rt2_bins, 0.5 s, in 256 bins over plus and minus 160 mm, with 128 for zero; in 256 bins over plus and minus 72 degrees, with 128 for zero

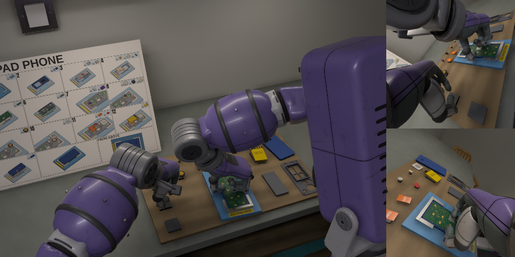R 475 36 21, 0 0 -100, -16 -99 0, 11, tips 17 28 107, 18 65 107, 6 43 74, -10 40 66. L 493 188 44, 0 0 -100, -72 69 0, 3, tips 17 -33 106, 19 -60 108, 7 -44 74, -10 -40 66. Base. Camera -103 397 761, 71 -32 -63, -41 -91 0

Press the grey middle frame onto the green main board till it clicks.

0 128 128 134 128 128 128 222 128 128 128 128 127 127 128 128 128 128 128 128 128 128 128 128 128 128 247 128 128 128 128 128 128 128 128 128 128 128 128 128 128 128
